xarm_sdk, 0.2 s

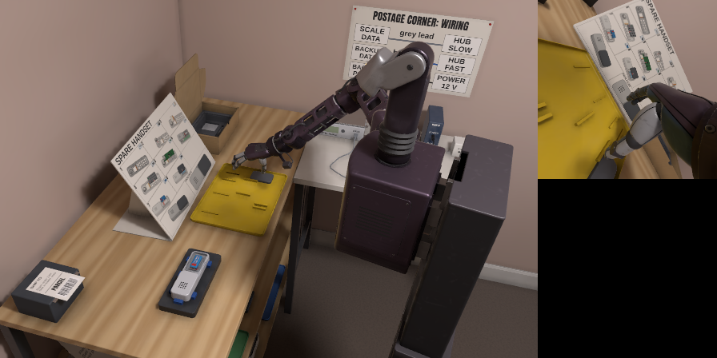R 531 -354 97, 33 -13 -93, 85 47 24, 81, tips 12 -9 103, 20 87 104, 5 89 105, -8 34 55, -18 33 50. Base. Camera -39 758 1003, 33 -73 -60, -90 -43 4
arm.set_servo_cartesian([530.6, -353.5, 96.7, 165.7, 15.5, 115.0])
arm.set_gripper_position(850)
arm.move_thumb(12.3, -9.1, 103.1)
arm.move_index(19.6, 87.4, 104.4)
arm.move_middle(5.2, 88.6, 105.0)
arm.move_ring(-7.9, 33.8, 55.5)
arm.move_little(-17.8, 32.7, 49.7)
base.move(0.0, 0.0, 0.0)

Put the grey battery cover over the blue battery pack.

arm.set_servo_cartesian([528.1, -392.6, 87.3, 168.9, 10.3, 108.0])
arm.move_middle(5.2, 88.7, 105.1)
arm.move_ring(-8.0, 33.8, 55.6)
arm.move_little(-17.6, 32.9, 49.6)
